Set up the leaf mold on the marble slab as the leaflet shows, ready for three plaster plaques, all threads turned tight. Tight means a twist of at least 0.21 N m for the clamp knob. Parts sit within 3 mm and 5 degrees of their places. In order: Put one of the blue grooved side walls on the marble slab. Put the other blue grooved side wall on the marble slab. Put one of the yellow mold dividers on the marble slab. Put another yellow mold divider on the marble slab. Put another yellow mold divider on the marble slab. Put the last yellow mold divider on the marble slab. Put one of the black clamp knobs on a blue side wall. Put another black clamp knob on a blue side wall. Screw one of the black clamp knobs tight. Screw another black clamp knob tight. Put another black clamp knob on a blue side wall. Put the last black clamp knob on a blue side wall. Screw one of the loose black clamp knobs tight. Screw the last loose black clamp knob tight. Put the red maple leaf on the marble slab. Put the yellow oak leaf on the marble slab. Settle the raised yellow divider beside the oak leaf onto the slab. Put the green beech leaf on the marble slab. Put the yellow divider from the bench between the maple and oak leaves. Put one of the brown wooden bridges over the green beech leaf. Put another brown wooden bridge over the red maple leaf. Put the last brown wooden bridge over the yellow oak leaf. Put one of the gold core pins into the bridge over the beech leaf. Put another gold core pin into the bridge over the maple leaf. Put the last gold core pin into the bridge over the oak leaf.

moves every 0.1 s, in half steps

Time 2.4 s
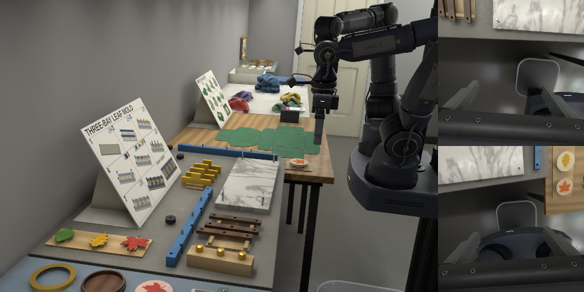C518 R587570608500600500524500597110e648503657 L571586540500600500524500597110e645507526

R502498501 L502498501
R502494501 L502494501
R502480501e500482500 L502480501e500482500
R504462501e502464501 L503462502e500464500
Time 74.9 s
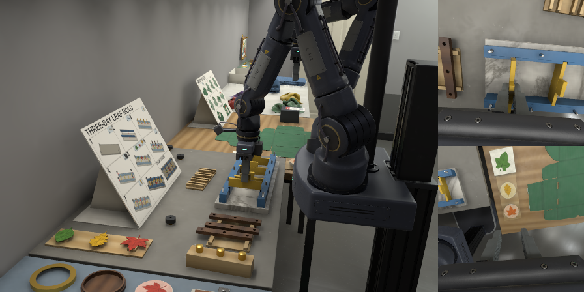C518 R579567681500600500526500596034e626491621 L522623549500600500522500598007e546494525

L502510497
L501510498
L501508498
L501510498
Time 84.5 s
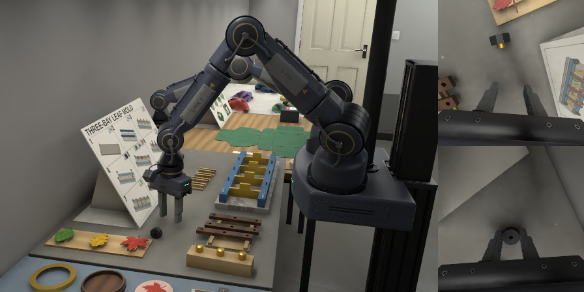C518 R448640634500600500423500564029e520550630 L469637514500600500420500560044e516515517

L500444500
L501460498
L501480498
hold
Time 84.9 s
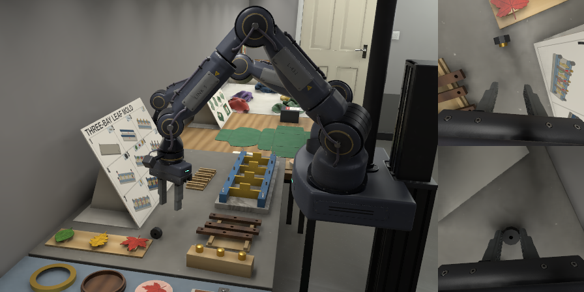C518 R448640634500600500423500564029e520550630 L469629514500600500420499560044e520510517

hold
L503468500
L501440498502498497500
L497440485516492490500
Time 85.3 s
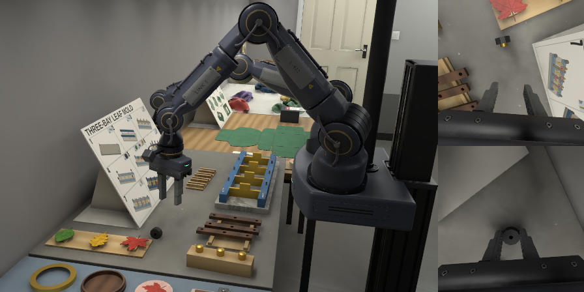C518 R448640634501600500423500564029e520550629 L469625514500600500420500560044e523507516

L492460468533484478500
R501498498 L487482449550476469500
L482494442560472463500
L482502442565470460500
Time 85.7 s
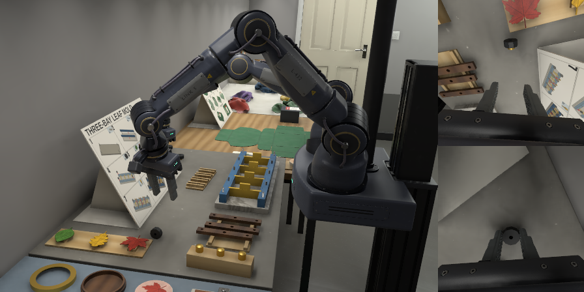C518 R448640634500600500423500564029e520550630 L466618505518593532411501546044e516514498

L484508452561474462500
L488520460548478472500
L491532473529486482500
L497542485
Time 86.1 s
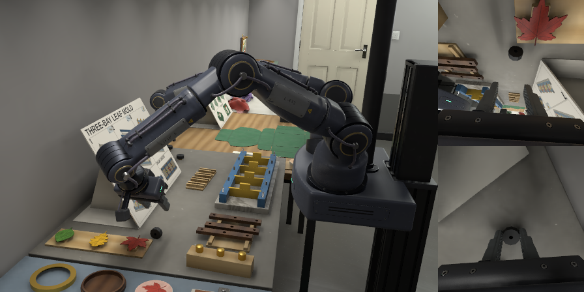C518 R448640633500600500423500564029e520550630 L462622496528572564406507534044e507535482

L498546493504498498500
L501530498
hold
hold
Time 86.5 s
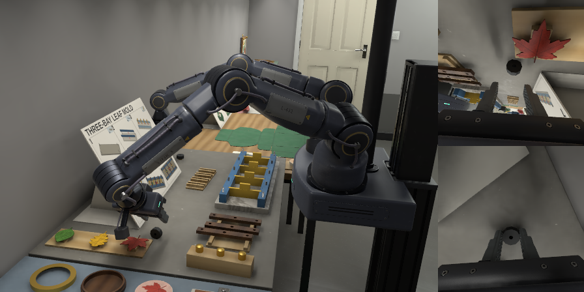C518 R448640633500600500423500564029e520550630 L462628495528570565406507533044e505541480

L502498501
hold
hold
L502502501
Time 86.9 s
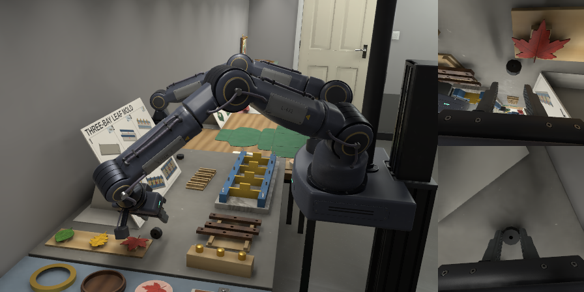C518 R448640634500600500423500564029e520550630 L462628495528570565406507533044e505541480

L502508501
L503512500
L503510500
L503510500
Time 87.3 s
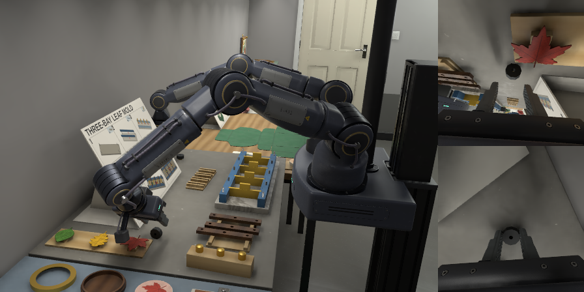C518 R448640634500600500423500564029e520550630 L462631495528570565406507533044e504542480

L502510501
L502510501
L502510501
L503510502
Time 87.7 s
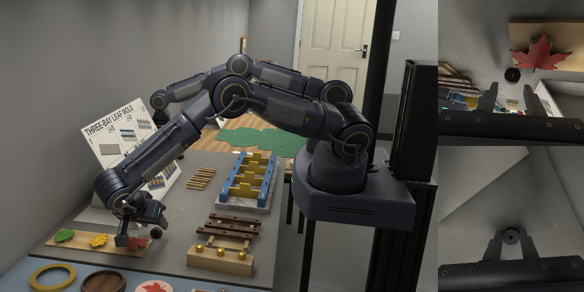C518 R448640634500600500423500564029e520550630 L462633495528570565406507533044e503544480

L503510502
L503510500
L503510500
L502510501
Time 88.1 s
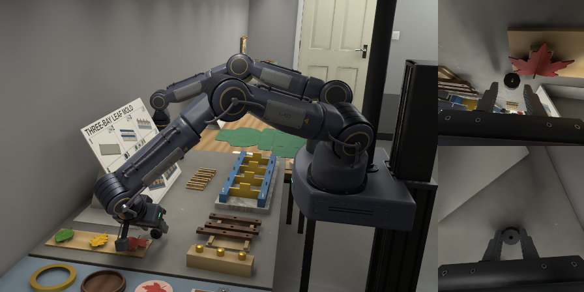C518 R448640634500600500423500564029e520550630 L462636495528570565406507533044e503546480

L503510502
L502510501
L503510500
L502510501
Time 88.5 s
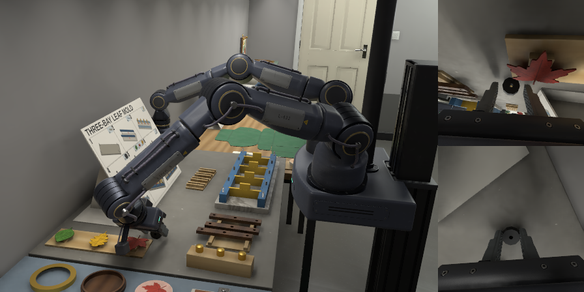C518 R448640634500600500423500564029e520550630 L462638495528570565406507533044e502548480

L502510501
hold
L503500500
L503498500500500500460
L503498500500500500460
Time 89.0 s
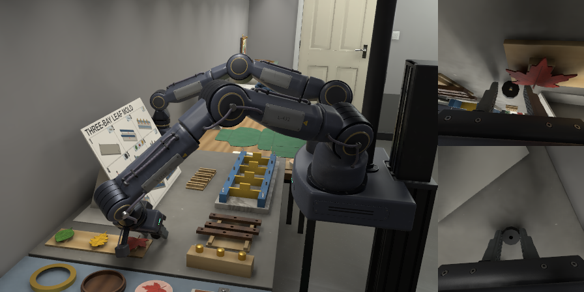C518 R448640634500600500423500564029e520550630 L462639495528570565406507533044e502549480

L502498501500500500460
hold
L503498502500500500470
hold
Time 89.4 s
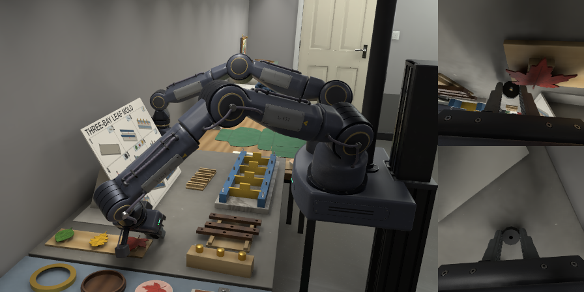C518 R448640634500600500423500564029e520550630 L462640495529570565406507533027e502549480

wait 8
L503498502
hold
hold
hold
L502464501
L503432502
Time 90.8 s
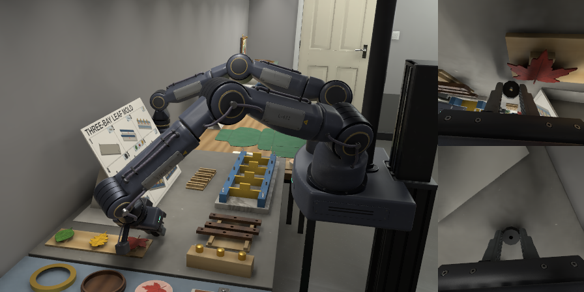C518 R448640633500600500423500564029e520550630 L462638496529570565406508533027e503547480

L508414506496500502500
L513422510486500504500e522422530
L511450506462500513500e528404561
L507476501435500520500e537392588
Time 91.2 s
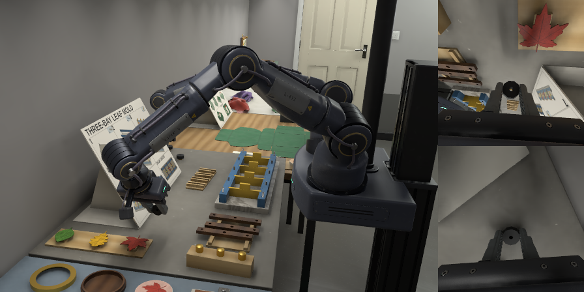C518 R448640633501600500423500564029e520550630 L463623497523582552405507531027e508530486

L508492499419500525500
L508494496415500527500
L510496497415500527500
L510498497416500528500
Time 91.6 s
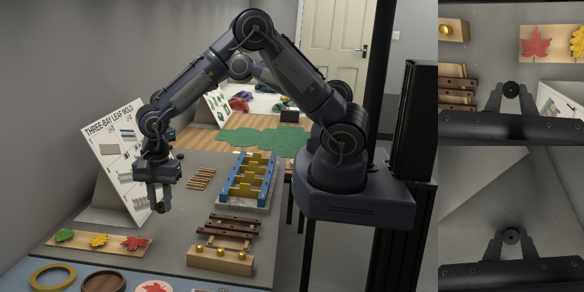C518 R448640634500600500423500564029e520550630 L465622496506600498404506527027e517512509

L510500497416500528500
L508498496416500528500
L507496495419500525500
L504496495426500523500
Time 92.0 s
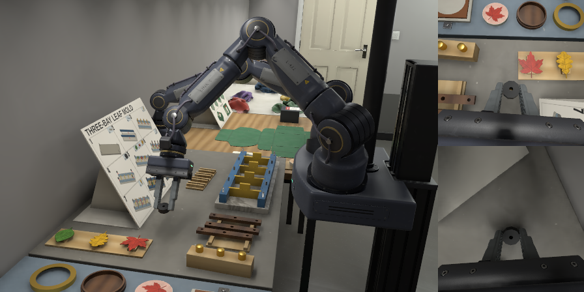C518 R448640634500600500423500564029e520550629 L466622495488582445403502525027e526519548

L504510501451500517500
L509530505474500510500
L509546505
L506554502
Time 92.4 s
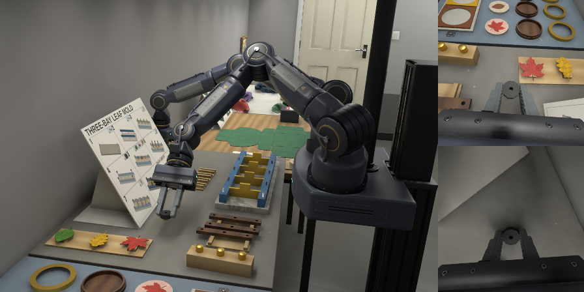C518 R448640634500600500423500564029e520550629 L467629496483570431403500524027e530536567

L503556500
L501552498
L501540498
L501528498
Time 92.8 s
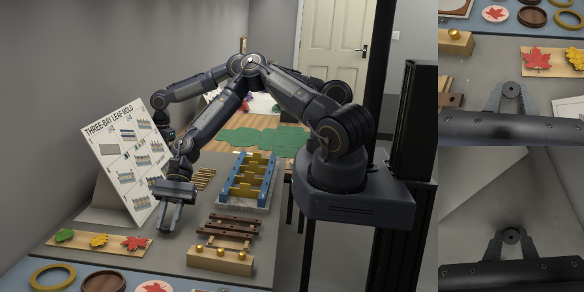C518 R448640634500600500423500564029e520550629 L467638496483571431403500524027e527544568

L503516500
hold
hold
L503500500500500500514
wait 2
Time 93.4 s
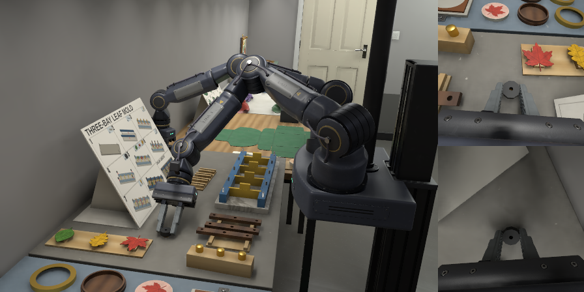C518 R448640634500600500423500564029e520550629 L467640496483570431403500524027e527546569

hold
hold
L501498498
hold
hold
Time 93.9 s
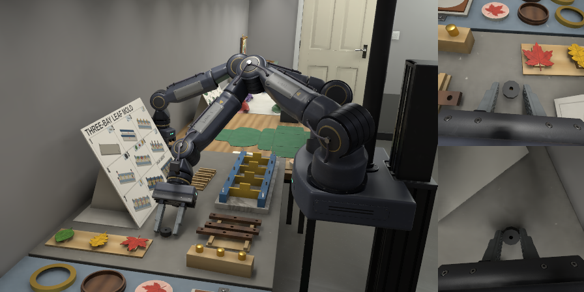C518 R448640634500600500423500564029e520550630 L467640496483571431403500524041e527546569

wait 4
L500498497
hold
hold
L503500500
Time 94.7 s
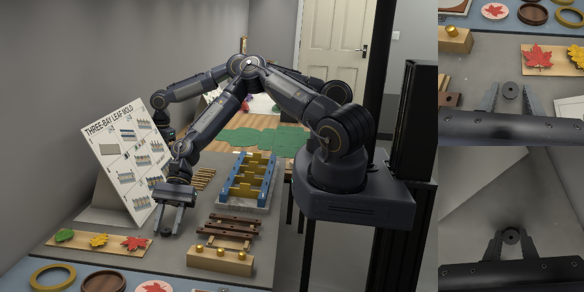C518 R448640634500600500423500564029e520550630 L467640496483571431403500524041e526546568

L503494500
L503466500
L501434498
L502412497
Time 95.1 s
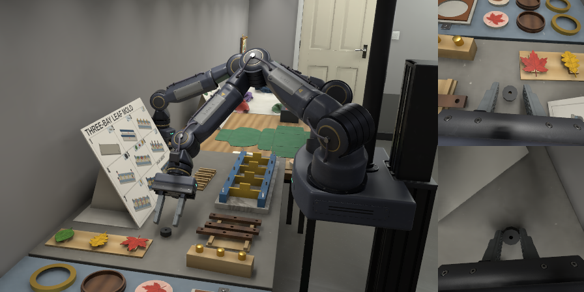C518 R448640634500600500423500564029e520550629 L467631496483571431403500524041e528541568

L501410496504500498503
L501432498529500492500
L502462501554500487500
L503488500572500483500
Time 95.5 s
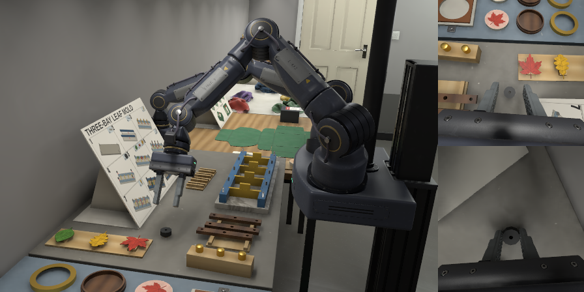C518 R448640634500600500423500564029e520550630 L467620496488586451403500525044e529520553

L502502504582500481500
L501514506575500483500
L501522506560500486500
L502536504537500491500
